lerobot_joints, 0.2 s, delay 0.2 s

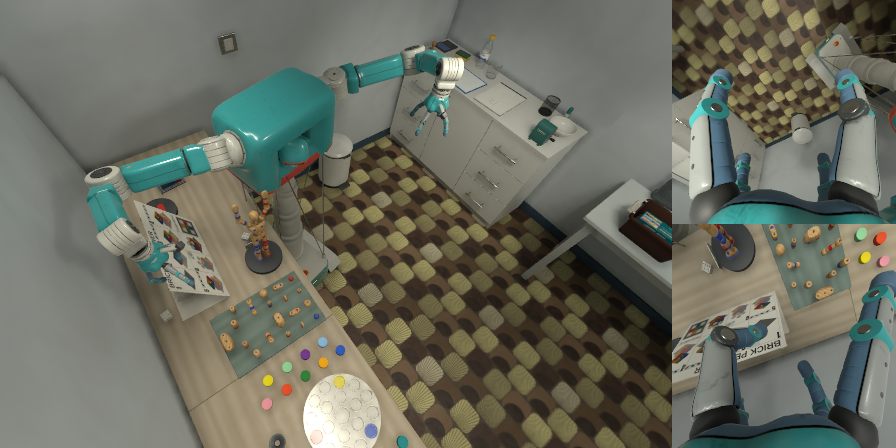R joints -56 76 73 106 106 -105 76, 180 -605 403, 11 18 -98, 16 -97 -16, 52, tips 0 -33 123, 96 0 109, 0 33 123, -92 0 112. L joints 87 75 -51 95 -73 115 -46, 431 351 518, 0 0 -100, -1 -100 0, 126, tips 0 73 123, 73 0 123, 0 -73 123, -73 0 123. Torso joints 564. Base. Camera 768 -642 1321, -31 45 -84, 75 65 7
{"right_j1.pos": -56.2, "right_j2.pos": 75.7, "right_j3.pos": 72.8, "right_j4.pos": 106.3, "right_j5.pos": 106.2, "right_j6.pos": -104.7, "right_j7.pos": 76.1, "right_grip.pos": 41, "right_thumb_x.pos": 0.0, "right_thumb_y.pos": -32.7, "right_thumb_z.pos": 123.1, "right_index_x.pos": 95.9, "right_index_y.pos": 0.0, "right_index_z.pos": 108.9, "right_middle_x.pos": 0.0, "right_middle_y.pos": 32.8, "right_middle_z.pos": 123.3, "right_ring_x.pos": -92.1, "right_ring_y.pos": 0.0, "right_ring_z.pos": 112.1, "left_j1.pos": 87.2, "left_j2.pos": 74.7, "left_j3.pos": -51.2, "left_j4.pos": 94.8, "left_j5.pos": -73.3, "left_j6.pos": 114.8, "left_j7.pos": -45.8, "left_grip.pos": 100, "left_thumb_x.pos": 0.0, "left_thumb_y.pos": 72.7, "left_thumb_z.pos": 123.1, "left_index_x.pos": 72.8, "left_index_y.pos": 0.0, "left_index_z.pos": 123.1, "left_middle_x.pos": 0.0, "left_middle_y.pos": -72.8, "left_middle_z.pos": 123.1, "left_ring_x.pos": -72.8, "left_ring_y.pos": 0.0, "left_ring_z.pos": 123.1, "t1.pos": 564.2, "forward.pos": 0.0, "left.pos": 0.0, "turn_left.pos": 0.0}

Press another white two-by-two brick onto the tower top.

{"right_j1.pos": -45.8, "right_j2.pos": 86.7, "right_j3.pos": 45.4, "right_j4.pos": 90.9, "right_j5.pos": 103.3, "right_j6.pos": -93.2, "right_j7.pos": 57.3, "right_grip.pos": 42, "right_thumb_x.pos": 0.0, "right_thumb_y.pos": -33.3, "right_thumb_z.pos": 122.6, "right_index_x.pos": 95.4, "right_index_y.pos": 0.0, "right_index_z.pos": 109.4, "right_middle_x.pos": 0.0, "right_middle_y.pos": 33.4, "right_middle_z.pos": 122.9, "right_ring_x.pos": -96.0, "right_ring_y.pos": 0.0, "right_ring_z.pos": 108.2, "left_j1.pos": 87.3, "left_j2.pos": 74.7, "left_j3.pos": -51.2, "left_j4.pos": 94.6, "left_j5.pos": -73.3, "left_j6.pos": 114.9, "left_j7.pos": -45.9, "left_grip.pos": 100, "left_thumb_x.pos": 0.0, "left_thumb_y.pos": 72.7, "left_thumb_z.pos": 123.1, "left_index_x.pos": 72.8, "left_index_y.pos": 0.0, "left_index_z.pos": 123.1, "left_middle_x.pos": 0.0, "left_middle_y.pos": -72.8, "left_middle_z.pos": 123.1, "left_ring_x.pos": -72.8, "left_ring_y.pos": 0.0, "left_ring_z.pos": 123.1, "t1.pos": 563.5, "forward.pos": 0.0, "left.pos": 0.0, "turn_left.pos": 0.0}
